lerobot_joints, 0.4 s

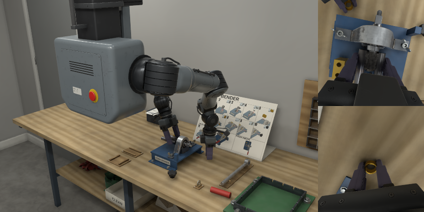R joints 76 2 -128 50 -51 12 14, 558 -97 8, 0 0 -100, -74 -67 0, 27. L joints 66 32 -93 91 -56 -8 53, 462 57 89, 0 -37 -93, -100 0 0, 59. Torso joints 570. Base. Camera -702 -908 818, 70 63 -34, 67 -75 -3
{"right_j1.pos": 76.4, "right_j2.pos": 2.3, "right_j3.pos": -127.6, "right_j4.pos": 49.7, "right_j5.pos": -51.4, "right_j6.pos": 12.2, "right_j7.pos": 13.9, "right_grip.pos": 28, "left_j1.pos": 66.2, "left_j2.pos": 31.5, "left_j3.pos": -92.5, "left_j4.pos": 90.9, "left_j5.pos": -56.2, "left_j6.pos": -7.8, "left_j7.pos": 52.7, "left_grip.pos": 63, "t1.pos": 569.6, "forward.pos": 0.0, "left.pos": 0.0, "turn_left.pos": 0.0}

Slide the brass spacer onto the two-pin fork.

{"right_j1.pos": 81.8, "right_j2.pos": 8.1, "right_j3.pos": -124.9, "right_j4.pos": 60.3, "right_j5.pos": -51.4, "right_j6.pos": 11.4, "right_j7.pos": 11.1, "right_grip.pos": 16, "left_j1.pos": 66.3, "left_j2.pos": 31.9, "left_j3.pos": -92.4, "left_j4.pos": 91.3, "left_j5.pos": -56.2, "left_j6.pos": -7.5, "left_j7.pos": 52.5, "left_grip.pos": 50, "t1.pos": 569.9, "forward.pos": -0.1, "left.pos": 0.0, "turn_left.pos": 0.0}
